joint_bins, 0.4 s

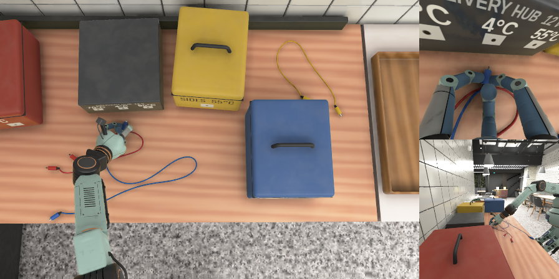R joints -43 69 54 110 -33 8, 636 466 9, 70 4 -71, -1 -100 -7, 15, tips 0 -19 141, 5 5 143, 18 -11 95. Torso joints 280. Base. Camera 512 119 1192, 17 6 -98, 41 -91 2

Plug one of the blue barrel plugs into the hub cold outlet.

128 128 128 128 128 128 0 128 138 126 122 126 124 128 128 128 128 128 128 128
